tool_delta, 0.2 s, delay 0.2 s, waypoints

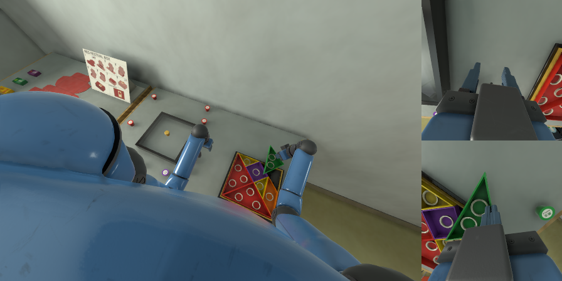R 404 776 333, -9 97 24, 92 -1 39, 2. L -31 770 388, 9 99 14, 91 -2 -41, 51. Base. Camera 850, 0 87 49, 100 0 0

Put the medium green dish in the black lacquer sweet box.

R464461494521500426498 L474376493501500500500 B500500500
